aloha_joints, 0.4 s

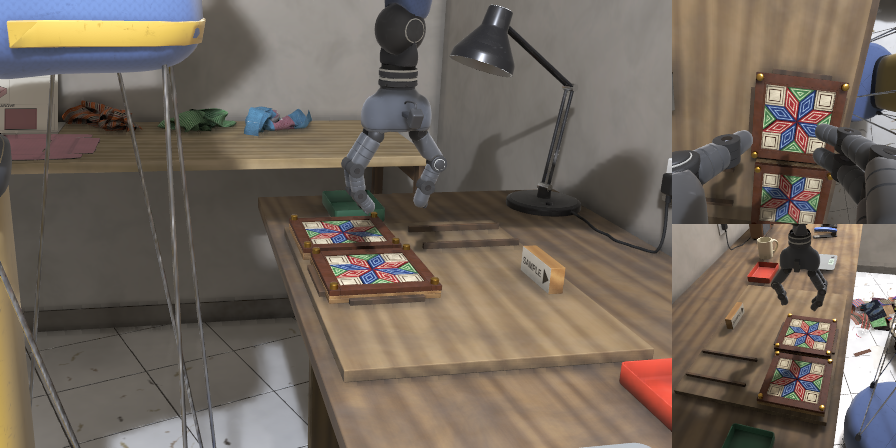R joints 82 14 -110 118 -74 -18 19, 503 53 162, 1 0 -100, -100 10 -1, 71, tips 0 -48 175, 15 45 177, -15 46 177. Torso joints 879. Camera 3 -1044 497, 33 89 -30, 94 -34 3
[1.423, 0.244, -1.924, 2.062, -1.295, -0.319, 0.328, 0.47, 0.000, -0.048, 0.175, 0.015, 0.045, 0.177, -0.015, 0.046, 0.177, 0.879]

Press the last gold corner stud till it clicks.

[1.523, 0.297, -2.036, 2.214, -1.216, -0.315, 0.508, 0.46, 0.000, -0.047, 0.175, 0.015, 0.045, 0.177, -0.015, 0.046, 0.177, 0.880]
